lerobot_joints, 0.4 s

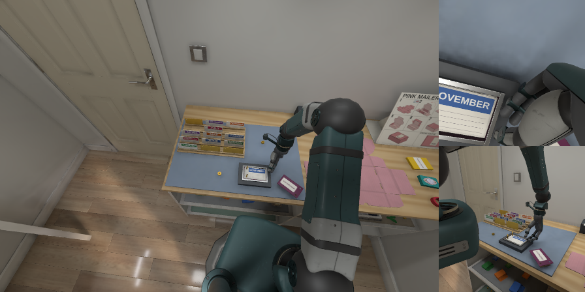R joints -16 56 95 45 23, 453 138 67, -79 2 -61, 60 -15 -78, 13, tips 15 33 124, 21 61 125, 4 61 125. Torso joints 756. Base. Head 26 57. Camera 3 204 875, 48 24 -84, 44 -90 0
{"j1.pos": -15.6, "j2.pos": 55.9, "j3.pos": 95.5, "j4.pos": 44.8, "j5.pos": 22.6, "grip.pos": 14, "thumb_x.pos": 15.1, "thumb_y.pos": 32.9, "thumb_z.pos": 123.9, "index_x.pos": 20.7, "index_y.pos": 60.9, "index_z.pos": 125.4, "middle_x.pos": 4.3, "middle_y.pos": 60.8, "middle_z.pos": 125.1, "t1.pos": 756.5, "forward.pos": 0.0, "left.pos": 0.0, "turn_left.pos": 0.0, "pan.pos": 26.1, "tilt.pos": 57.3}

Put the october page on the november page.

{"j1.pos": -16.2, "j2.pos": 46.9, "j3.pos": 102.4, "j4.pos": 32.9, "j5.pos": 23.0, "grip.pos": 15, "thumb_x.pos": 15.2, "thumb_y.pos": 32.4, "thumb_z.pos": 124.0, "index_x.pos": 20.6, "index_y.pos": 61.4, "index_z.pos": 125.6, "middle_x.pos": 4.1, "middle_y.pos": 61.8, "middle_z.pos": 125.1, "t1.pos": 756.4, "forward.pos": -0.1, "left.pos": 0.0, "turn_left.pos": 0.0, "pan.pos": 26.0, "tilt.pos": 57.3}
